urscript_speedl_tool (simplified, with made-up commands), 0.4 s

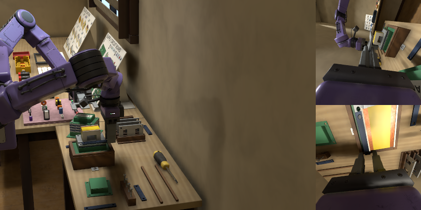R -154 724 1622, 0 100 0, -28 0 96, 26. L -270 663 1792, 28 0 -96, 0 100 0, 5. Base. Camera 1591, 1 35 94, 100 -2 0

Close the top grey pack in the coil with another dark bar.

right: speedl(in_tool([-0.033, 0.024, 0.011, 0.00, 0.00, 0.00]), a=5)
right: rq_move(76)
left: speedl(in_tool([0.000, 0.000, 0.000, 0.00, 0.00, 0.00]), a=5)
left: rq_move(255)
set_base([0.000, 0.000, 0.000])
